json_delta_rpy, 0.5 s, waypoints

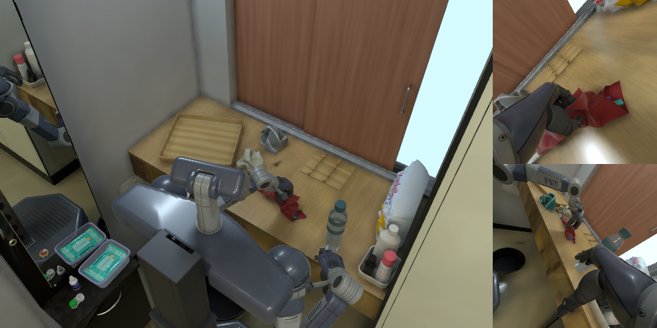R 293 -231 932, 15 15 -98, 71 67 21, 96, tips 15 -12 123, 21 105 125, 4 106 125, -13 107 122, -28 104 102. L 560 90 825, 1 0 -100, -98 22 -1, 14, tips 15 -34 124, 21 -63 125, 4 -63 125, -12 -66 121, -28 -60 109. Base. Camera -453 -498 2235, 55 43 -72, 60 -80 -1

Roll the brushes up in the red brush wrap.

{"right": {"position": {"x": 0.2, "y": 0.3, "z": 0.1}, "thumb": {"thumb_x": 0.2, "thumb_y": 0.2, "thumb_z": 0.5}, "index": {"index_x": 0.0, "index_y": 1.1, "index_z": -0.1}, "middle": {"middle_x": 0.0, "middle_y": 0.2, "middle_z": 0.0}, "ring": {"ring_x": 0.1, "ring_y": -0.4, "ring_z": 0.1}, "little": {"little_x": 0.1, "little_y": 0.2, "little_z": 0.1}}, "left": {"position": {"x": -0.1, "y": 0.1, "z": -2.6}, "rotation": {"roll": 0.0, "pitch": 0.1, "yaw": 0.0}, "grip": 0.13, "thumb": {"thumb_x": 0.4, "thumb_y": -0.7, "thumb_z": -0.3}, "index": {"index_x": 0.0, "index_y": 0.2, "index_z": -0.1}, "middle": {"middle_x": 0.0, "middle_y": -0.3, "middle_z": -0.1}, "ring": {"ring_x": 0.0, "ring_y": 0.1, "ring_z": 0.0}, "little": {"little_x": 0.0, "little_y": 0.1, "little_z": 0.0}}, "base": {"forward": 0.0, "left": 0.0, "turn_left": 0.1}}
